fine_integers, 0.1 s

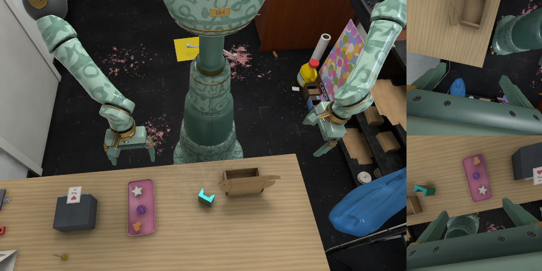R 450 -306 251, 24 -1 -97, -1 -100 0, 110. L 442 278 264, 0 -18 -98, -100 0 0, 110. Base. Camera 839 -130 1046, -49 6 -87, 11 99 0
45044,-30613,25091,31137,-104,3844,11000,44170,27814,26418,21251,-21324,1894,11000,0,0,0

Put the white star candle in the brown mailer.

44931,-30576,25155,31129,-104,3864,11000,44051,27857,26457,21257,-21329,1915,11000,448,-135,-69
